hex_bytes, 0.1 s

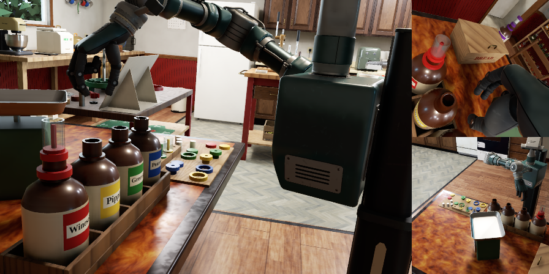R -216 120 780, 0 100 0, -87 0 -49, 33, tips 15 23 124, 23 70 125, 6 71 125, -10 40 66, -21 39 59. Base. Camera 1202, 2 25 97, 100 -7 0

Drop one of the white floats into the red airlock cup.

7177398337EF80B87AA85800800800800800800800800800800800800800800800800800800
